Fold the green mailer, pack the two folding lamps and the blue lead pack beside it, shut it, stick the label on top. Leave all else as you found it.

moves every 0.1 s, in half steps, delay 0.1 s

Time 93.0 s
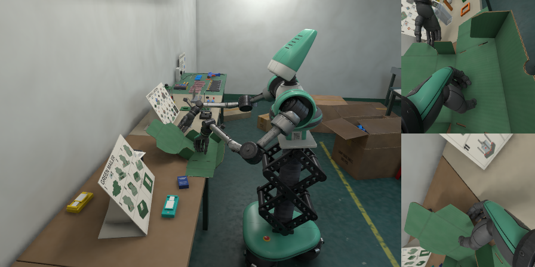C524 R464681676468517407447578533055t515512624i521583625m504582625r488583622l472585609e578649706 L504698625498598480537483409037t515479624i521426625m504427625r488427621l473425609e561659545

R513490446494490516500
R533478470497486529500 Li501481501
R547472487503484537500e559532533
R555474491507484542500e564530535
R559478492513486547500i500499501
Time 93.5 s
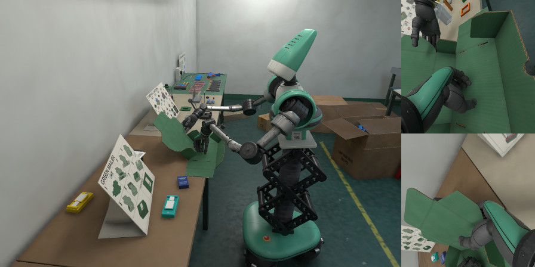C524 R474675667475511404425561526056t515512624i521583625m504582625r488583622l472585609e589657710 L504698625498598480537483409037t515479624i521427626m504427625r488427621l473425609e561658545

R563482493519488549500
R566486492522490552500
R563490493520490551500
R555496493516490544500t500500501 Li500481500
R542500496512492533500
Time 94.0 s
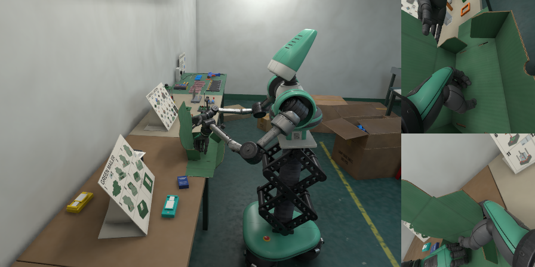C524 R490672664478519404405519525055t515511624i521582626m504582625r488583622l472585609e607664715 L504698625498598481537483409037t515479624i521427626m504427625r488427621l473425609e561658545

R506502499502498510500
R472502503494502485500 Li501482501
R454502506490504471500
R453506510491506470500
R459506512492506472500 Li501483501
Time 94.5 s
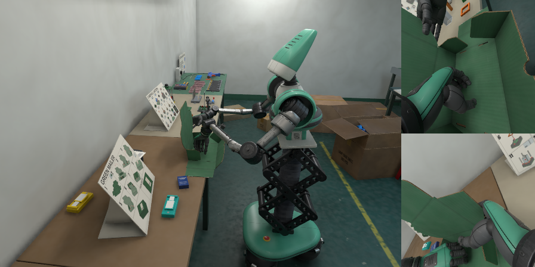C524 R486672665479517404408528526055t515512625i521582626m504582625r488583622l472585609e603662714 L504698625498598481537483409037t515479624i521427625m504427625r488427621l473425609e561658545

R464506515493504476500
R472506531497506482500
R479504550501506486500 Li500483501
R488502568505508491500
R492500576508508494500
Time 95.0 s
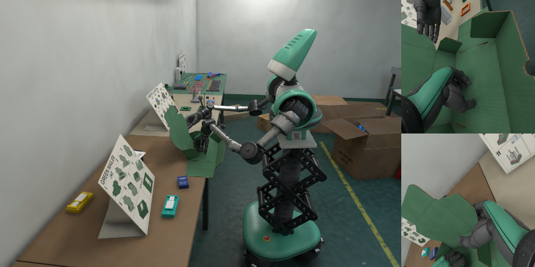C524 R480672675476519405414542530055t515512625i521582626m504582625r488583622l472585609e597658716 L504698625498598481537483409037t515479624i521427625m504427625r488427621l473425609e561659545

R492502579508508494500
R491500573508508494500
R493502546
Li501483501
hold
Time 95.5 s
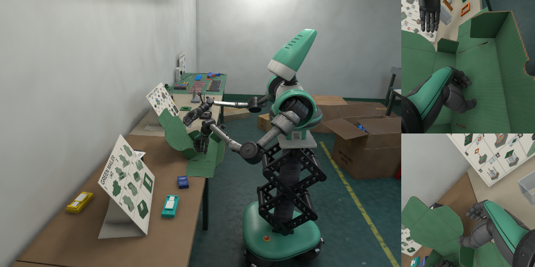C524 R479672689472524407418544536055t515512625i521582626m504582625r488583622l472585609e597655720 L504698625498598481537483409037t515479624i521427625m504427625r488427621l473425609e561659545

Li501484501
hold
hold
hold
R497504500
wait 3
R525504510518490520500t500502499r500499500l500499500
R553506518535480542500t501506499i500497499m500498500e558510524
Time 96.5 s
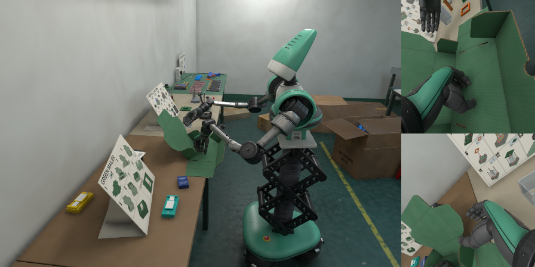C524 R480673689473525407417542536055t515512625i521582626m504582625r488583622l472585609e599655720 L504698625498598481537483409037t515479624i521427625m504427625r488427621l473425609e561659545

R568508525542474553500t500501499i500499499m500499500
R566508524542472553500t500498500
R566508524544472554500m500501500 Li500485501
R566508521544472554500
R567512519544472554500
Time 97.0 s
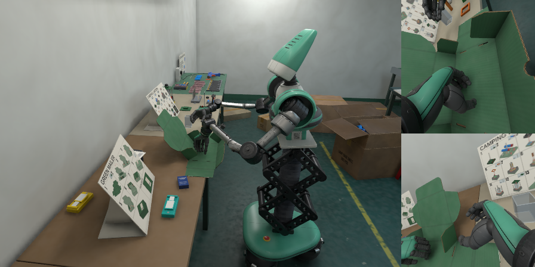C524 R498675695476549416403487520053t515513624i521581625m504581625r488582622l473584609e617660723 L504698625498598481537483409037t515479624i521427625m504427625r488427621l473425609e561659545

R567516516542472553500
R567520514542472553500
R566524511543472551500 Li501485501
R568526509545472553500
R569528510544472554500
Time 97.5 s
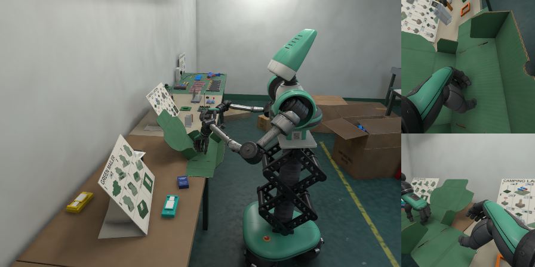C524 R516679699467567433419444483054t515512624i521581625m504581625r488582622l472584609e631666718 L504698625498598481537483409037t515479624i521427625m504427625r488427621l473425609e561659545

R569528510542472553500
R565532509540472549500
R542548512527480533500e520508485
R519566515513490516500
R501576514
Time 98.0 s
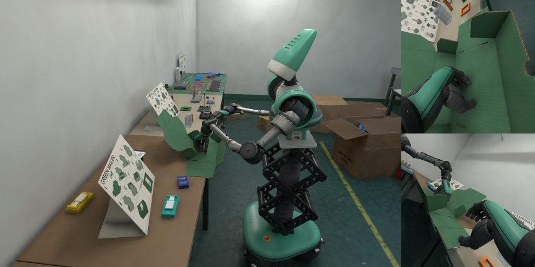C524 R531688702452571448452429448054t515512624i521581625m504581625r488582622l472584609e638669712 L504698625498598481537483409037t515479624i521427625m504427625r488427621l473425609e561659545

R496572507
R490554487
R485536464 Li501485502
R483516452
R486500454
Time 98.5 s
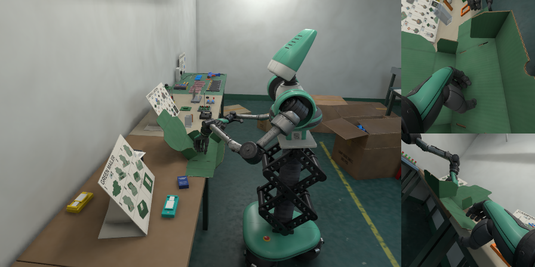C524 R529702699452570447453429447054t515512624i521581625m504581625r488582622l472584609e635673707 L504698625498598481537483409036t515479624i521428626m504427625r488427621l473425609e561659545

R490474474493498499500
R494450492484498500500
R493436502477496499500e494494511
R493438502472496500500e488496508 Li500485500
R484440500464494499500
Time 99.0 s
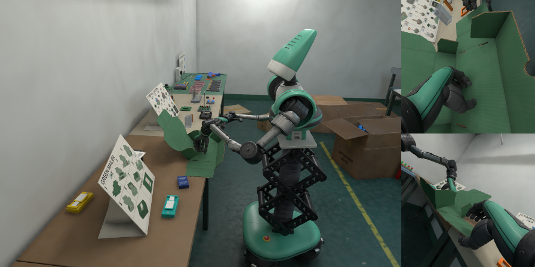C524 R527692694453564439454423455055t516512624i521581625m504582625r488582622l472584609e634672708 L504698625498598481537483409036t515479624i521428626m504427625r488427621l473425609e561658545

R477444497457494501500
R474448491453492500500t499502500
R476452488453492500500
R478454479453492500500 Li501485501
R481460469453494500500t500503500
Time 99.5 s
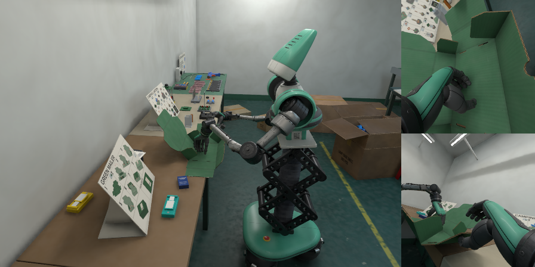C524 R523676691457535417457411485056t514511624i521581625m504582625r488582622l472584609e625675703 L504698625498598481537483409036t515479624i521428625m504427625r488427621l473425609e561658545

R480466458460494501500t500503501
R477472450472496500500t500503501
R473476441484498500500e489510473
R473484436t501502500
R477496437
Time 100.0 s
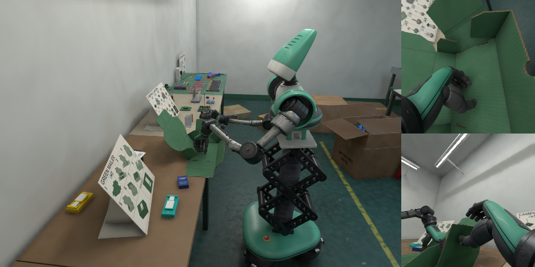C524 R517667678460511409457410507053t514513625i521581625m504582625r488582622l472584609e621678694 L504698625498598481537483409037t515479624i521428625m504427625r488427621l473425609e561659545

R480506439
R480512442 Li501485502
R483512452t500499499
R495506496
R508502543t500497500
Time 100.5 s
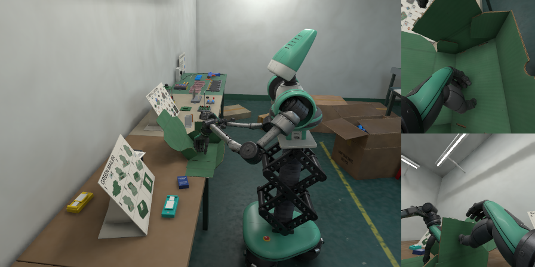C524 R513668664460511409457410507051t515515624i521581625m504582625r488582622l472584609e619680688 L504698625498598481537483409036t515479624i521428626m504427625r488427621l473425609e561659545

R516502575 Li501486501
R518504582t500497500e507488542
R520510586
R520516589
R516512594
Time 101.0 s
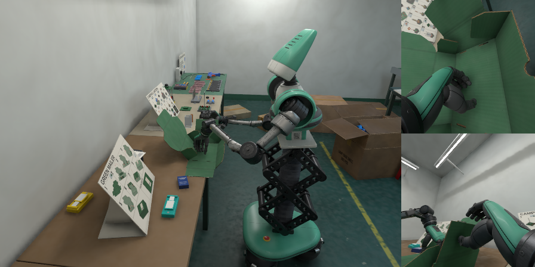C524 R518669684460512409458410507055t515511624i521581625m504582625r488582622l472584609e620677697 L504698625498598481537483409036t515479624i521428626m504427625r488427621l473425609e561659545

R510498591504498501500t500501500
R503472559522494502500
R498448524539488503500
R497432500553484505500e495458569
R498432493555486506500e494454567 Li500485500
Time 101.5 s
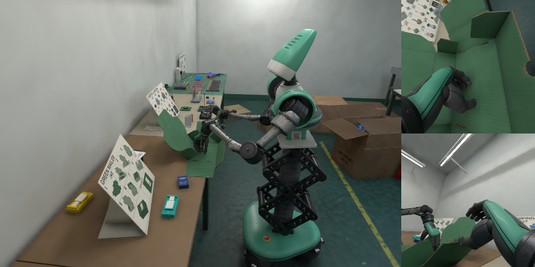C524 R521664699465528410459409488054t515512624i521581625m504582625r488582622l472584609e617670711 L504698625498598481537483409036t515479624i521428626m504427625r488427621l473425609e561659545

R498458493536490504500
R497486497
hold
Li500486502
R496500499503502497500t500503500i500497500m500498500r500497500l500497500 L501512496t500504500i500482501m500496500r499496500l500496500
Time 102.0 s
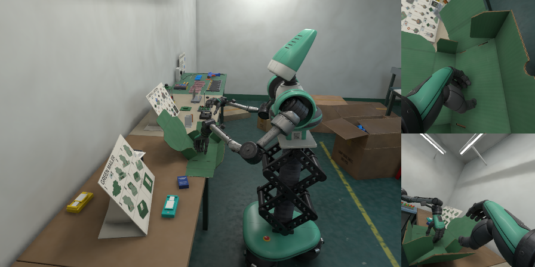C524 R521657698470545416463413466054t515512624i521581625m504582625r488582622l472584609e617666716 L504698625498598480537483409037t515479624i521427625m504427625r488427621l473425609e561659545

R493494484519502492500t500505500i500495500m500495500r500495500l500494500 L505478491t500509500i500475500m500491500r499491500l500493500
R488488467536502488500t500505500r500495500 L506442487t500514500i501467497m500486500r500487500l500486500
R489482457546502486500t500504500i500496500m500495500r500495500l500494500 L509414486501498498500t500517500i501478496m500484500r500484500l500487499
R492482457548502485500t500504500i500496500m500495500r500495500 L512410482507494498500t500518500i500494500m500483500r500485500l500488497
R493482455550502484500 L521426471525480498500t500515500i500502503m500483500r500485500l500488495
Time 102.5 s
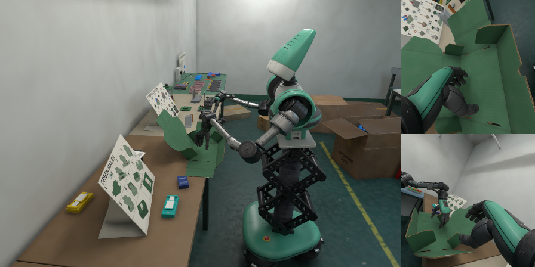C524 R519655691475571434454432443042t515518624i521574625m504575625r488575622l473576609e618659724 L506684622499598482539483409083t515499625i521394623m504407625r487408622l473408608e559655542

R491482454550502484500t500500501i500501500m501500500 L528446463542466496500t500514498i499503502m500486500r500486500
R490484453548502485500t500505500i500498500m500499500 L533460457552460494500i500498500l500493496e576526417
R489484454548502485500t500501500i500499500 L533462457555460493500i500497499r500495500l499495497
R489486454548502485500t500504499 L534462458555458493500
R490486458544502487500t500499500 L532464461552460494500
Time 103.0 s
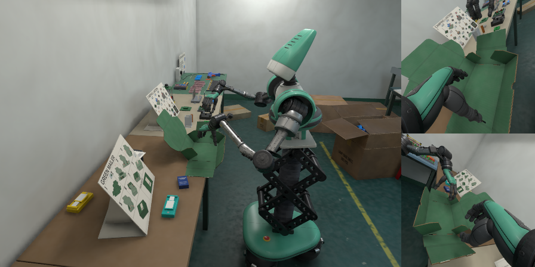C524 R516652681487595472445470422036t515522624i521572625m504572625r488573622l473575609e608645731 L513672613502597526567518428096t515512623i521394624m504394625r487393622l473399604e578661523

R493492474528502492500t500499500 L522478477535474495500
R498496490t500499500 L509492492
hold
hold
R500500500500500500500
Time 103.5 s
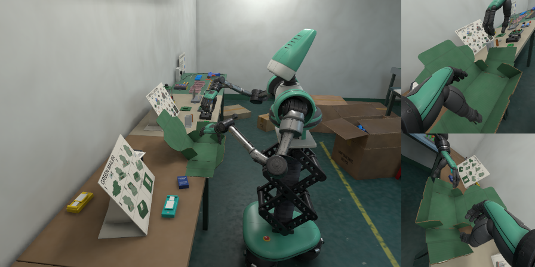C524 R516651678491598484444482419036t515521624i521572625m504572625r488573622l473575609e603643731 L516668611501591540575526439096t515513623i521394624m504394625r487393622l473399604e587662519

hold
hold
L501502498
hold
hold
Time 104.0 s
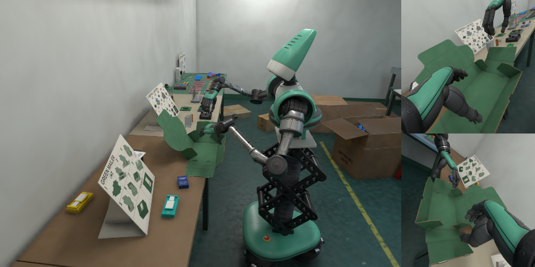C524 R516651678491598484444482419036t515521624i521572625m504572625r488573622l473575609e602643731 L516669611501591540575526439096t515513623i521394624m504394625r487393622l473399604e587662518

hold
Lt500506497i500494497m500494497r500494497l500495497
Lt500511495i500489494m500489494r500493496l500490493
Lt501515492i500485491m500486491r500485489l499486490
Lt502516488i500481486m500483487r500484488l498484487
Lt500513489i500489491m500489491l497484485
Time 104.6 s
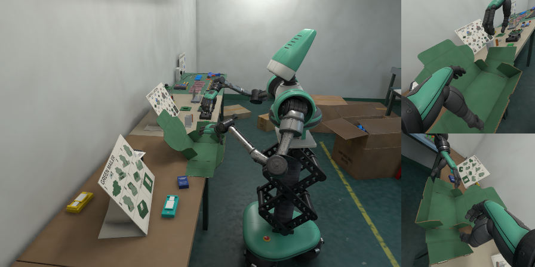C524 R516651678491598484444482419036t515521624i521572625m504572625r488573622l473575609e602643731 L516669611501591540575526439096t516528615i521378614m504378615r487378612l472385594e587662518

Lt499508493i500492493m500492493r500492493
Li500497497r500495496l498495494
Lt500502497
Lt500501498m500499499
R494512472514500496500 L503500497507496501500
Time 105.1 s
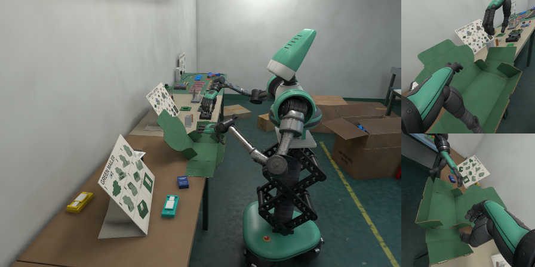C524 R516651678491598484444482419036t515521624i521572625m504572625r488573622l473575609e602643731 L516669610501591540575526439096t515536606i521370607m504370608r487369605l470376585e587662518

R484532422536500488500 L507504495520486498500
R475550386550502484500 L510508490529478496500
R471558378551502485500 L512510489534476497500
R476570397537502489500 L513510490533476498500
R481584425518502497500 L514510493531476497500
